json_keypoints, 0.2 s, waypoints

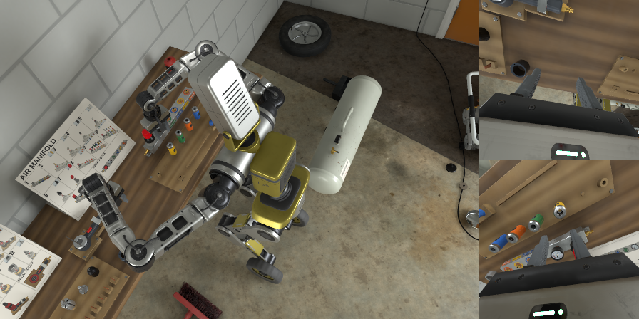R 446 9 939, 1 0 -100, 26 96 0, 42. L 399 375 958, 0 0 -100, 0 -100 0, 70. Base. Camera -395 591 2234, 32 -40 -86, -88 -46 -12
{"right": {"points": [445.4, 8.7, 1059.2, 437.9, -21.4, 939.2, 454.3, 38.6, 939.2]}, "left": {"points": [398.9, 374.9, 1077.5, 399.0, 330.1, 957.5, 399.1, 419.8, 957.6]}, "base": [0.0, 0.0, 0.000]}

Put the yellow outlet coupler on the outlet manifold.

{"right": {"points": [425.0, 21.9, 1047.8, 431.4, -8.8, 927.9, 417.4, 51.8, 927.7]}, "left": {"points": [399.0, 374.8, 1077.5, 399.1, 330.1, 957.5, 399.1, 419.7, 957.5]}}
